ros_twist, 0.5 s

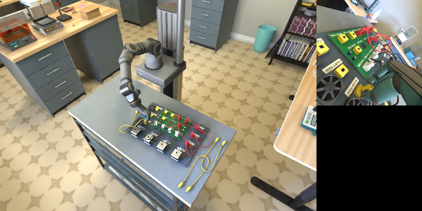R 535 330 894, 7 0 -100, -5 100 0, 1, tips 10 29 104, 13 47 106, 5 38 53. Base. Camera 1007 849 1758, -51 -45 -73, -62 78 -5

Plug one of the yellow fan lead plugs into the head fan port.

twist: {linear: {x: -0.001, y: 0.001, z: 0.013}, angular: {x: 0.00, y: 0.00, z: 0.00}}
gripper: {position: 0.001}
thumb: {thumb_x: 0.001, thumb_y: -0.007, thumb_z: 0.003}
index: {index_x: -0.003, index_y: 0.005, index_z: 0.005}
middle: {middle_x: 0.000, middle_y: 0.000, middle_z: 0.000}
cmd_vel: {linear: {x: 0.000, y: 0.000}, angular: {z: 0.000}}
